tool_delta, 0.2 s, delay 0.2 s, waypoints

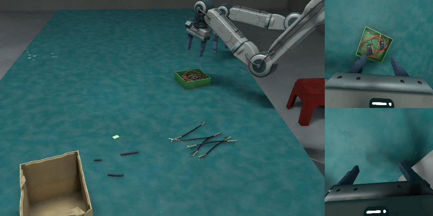R 326 707 1985, 0 100 0, 65 0 76, 110. L 156 611 1692, -14 99 9, -65 -16 74, 69. Camera 773, 0 48 88, 100 -1 0

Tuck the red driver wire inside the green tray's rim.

R500499501500500500500 L499500500500500500522
